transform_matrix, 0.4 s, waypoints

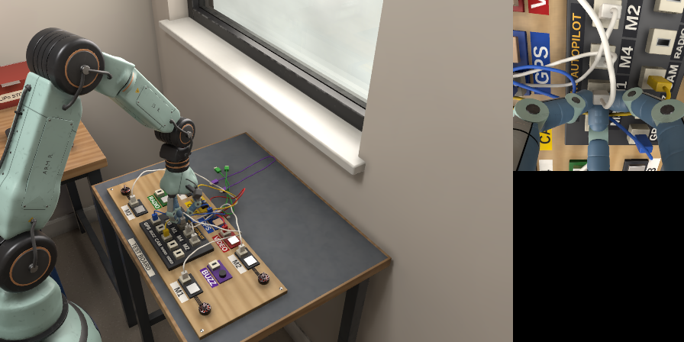R 368 -34 57, -12 -7 -99, -70 71 4, 2, tips 0 -12 146, 12 10 145, 0 0 142. Base. Camera -280 -744 934, 64 46 -61, 58 -81 0
matrix: -0.704 -0.700 -0.123 0.368 -0.697 0.714 -0.072 -0.034 0.138 0.036 -0.990 0.057; gripper: 0.002; thumb: 0.000 -0.012 0.146; index: 0.012 0.010 0.145; middle: 0.000 0.000 0.142
base: 0.000 0.000 0.000

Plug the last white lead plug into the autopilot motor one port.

matrix: -0.701 -0.698 -0.144 0.367 -0.698 0.713 -0.060 -0.034 0.144 0.058 -0.988 0.050; gripper: 0.000; thumb: 0.000 0.001 0.140; index: -0.003 -0.002 0.136; middle: 0.010 -0.006 0.135
